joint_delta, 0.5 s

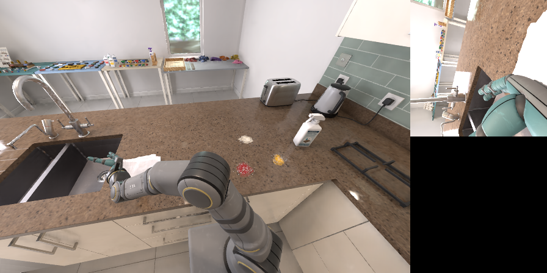R joints -47 30 17 102 -137 42 -83, 428 497 189, 45 85 28, 73 -17 -67, 81, tips 13 -11 103, 18 89 104, 3 90 106. Torso joints 552. Base. Head -9 43. Camera 21 146 619, 72 -12 -68, -16 -99 0

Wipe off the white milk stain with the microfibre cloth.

R532516530478599524650500t500500500i500500500m500500500 B500500500
